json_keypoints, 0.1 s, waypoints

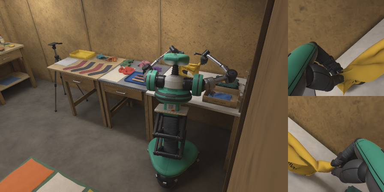R 572 -197 240, 22 10 -97, 98 0 22, 0, tips 12 46 124, 23 49 125, 2 47 125, -13 47 122, -27 49 110. L 620 14 238, 17 -15 -97, -89 40 -22, 0, tips 15 -36 125, 22 -52 126, 5 -51 126, -13 -47 122, -28 -49 109. Base. Camera -1577 -288 1164, 80 28 -53, 30 -95 -5
{"right": {"points": [545.2, -209.8, 356.8, 561.8, -197.4, 238.2, 581.3, -197.3, 242.6], "thumb": [11.9, 45.8, 123.6], "index": [22.5, 49.4, 125.4], "middle": [2.2, 47.2, 125.1], "ring": [-12.9, 46.6, 121.9], "little": [-27.1, 49.3, 109.6]}, "left": {"points": [599.4, 31.7, 355.1, 610.9, 18.2, 236.0, 628.8, 10.2, 240.4], "thumb": [15.2, -36.2, 125.1], "index": [22.0, -51.5, 126.1], "middle": [5.1, -51.1, 126.4], "ring": [-12.9, -47.2, 121.7], "little": [-27.9, -48.7, 109.2]}, "base": [0.0, 0.0, 0.000]}

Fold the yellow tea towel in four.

{"right": {"points": [541.9, -204.1, 413.0, 563.5, -193.9, 295.0, 583.5, -194.6, 300.4], "thumb": [18.7, 74.4, 107.8], "index": [18.4, 30.3, 116.7], "middle": [4.7, 39.0, 120.5], "ring": [-12.8, 47.1, 121.9], "little": [-27.5, 49.7, 109.6]}, "left": {"points": [613.1, 39.2, 414.0, 625.7, 25.1, 295.1, 643.5, 17.1, 299.6], "thumb": [19.0, -69.9, 109.3], "index": [18.8, -31.7, 117.1], "middle": [4.8, -40.8, 121.1], "ring": [-12.9, -47.4, 121.7], "little": [-27.8, -49.0, 109.2]}, "base": [0.6, 0.2, 0.001]}
